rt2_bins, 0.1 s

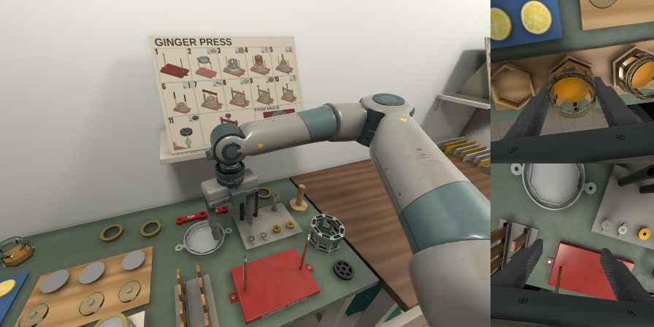R 502 -121 158, 0 0 -100, 15 -99 0, 93. L 379 467 71, 0 0 -100, 1 -100 0, 68. Base. Head -20 32. Camera 139 -28 605, 79 -28 -54, -34 -94 0

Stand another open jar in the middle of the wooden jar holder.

0 128 128 128 128 128 128 70 128 128 126 128 128 128 135 128 128 128 128 128
